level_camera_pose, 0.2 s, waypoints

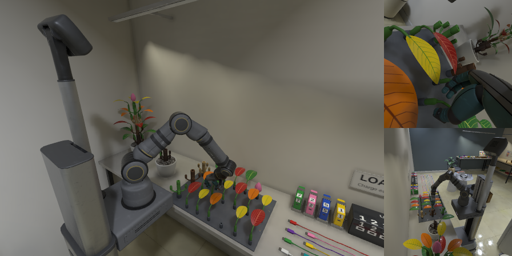R 101 642 825, 17 96 24, -79 -1 61, 29, tips 13 18 104, 20 60 105, 6 60 105. Base. Camera 715, -1 34 94, 100 2 0
R525660456517596524421499561029t500500500i500500500m500500500 B500500500

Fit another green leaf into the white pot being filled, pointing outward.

R525664456518596523421499561020t499505500i500497500m500496500
